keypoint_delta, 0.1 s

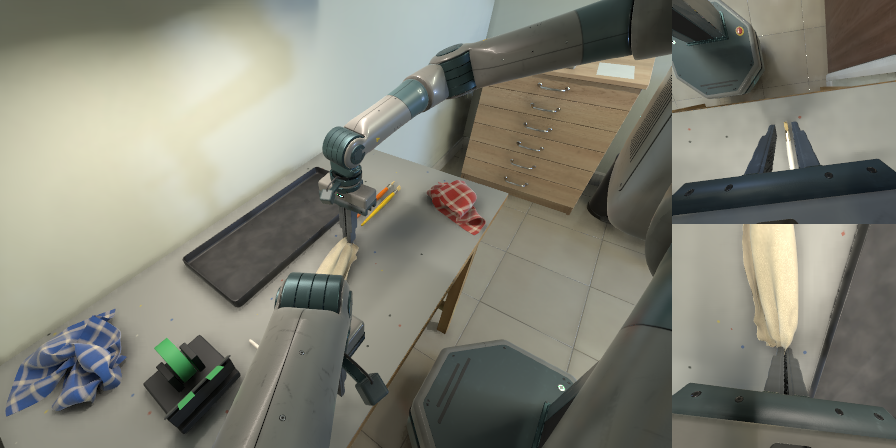R 5 583 591, 2 100 3, -81 -1 59, 3. L -37 554 194, 0 100 0, -61 0 -79, 28. Base. Camera 1378, -3 67 74, 100 5 0

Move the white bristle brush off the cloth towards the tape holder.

R500500500496501503504501498 L500498501499500499500501499 B500500500
